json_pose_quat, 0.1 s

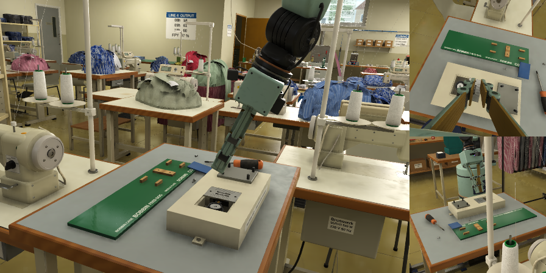R 611 -228 134, 39 3 -92, 11 -99 1, 17. Base. Camera 377 505 417, 35 -90 -28, -93 -38 5
{"arm": {"position": [0.611, -0.228, 0.134], "rotation": [0.004, -0.979, -0.055, -0.198], "gripper": 0.017}, "base": [0.000, 0.000, 0.000]}

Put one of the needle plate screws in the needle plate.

{"arm": {"position": [0.631, -0.256, 0.149], "rotation": [0.013, -0.957, -0.189, -0.221], "gripper": 0.015}}
